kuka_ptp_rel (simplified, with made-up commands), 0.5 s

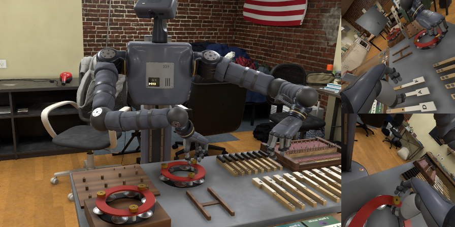R joints 56 4 -66 81 86 -83 -63, 412 117 50, 0 3 -100, -64 77 2, 31, tips 15 24 125, 24 70 126, 6 70 126, -10 40 65, -22 40 58. L joints 55 63 -46 79 102 -75 -53, 559 385 132, 0 0 -100, -50 87 0, 33, tips 15 -22 125, 24 -69 125, 6 -70 125, -9 -40 66, -21 -39 59. Torso joints 672. Base. Camera 1655 -98 584, -96 9 -27, 9 100 3

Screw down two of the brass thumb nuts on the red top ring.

R: PTP_REL {A1 2.63, A2 0.14, A3 0.04, A4 -0.49, A5 2.34, A6 -0.65, A7 0.39}
R: GRIP(31.4)
L: PTP_REL {A1 -1.82, A2 2.02, A3 -0.10, A4 5.52, A5 -1.67, A6 4.20, A7 7.25}
L: GRIP(31.4)
L: SET_thumb({thumb_x 0.0, thumb_y -1.3, thumb_z 0.8})
L: SET_index({index_x -0.1, index_y -1.7, index_z 0.7})
L: SET_middle({middle_x 0.0, middle_y -0.1, middle_z 0.2})
L: SET_ring({ring_x -1.0, ring_y 0.1, ring_z 0.0})
L: SET_little({little_x -0.2, little_y 0.0, little_z 0.6})
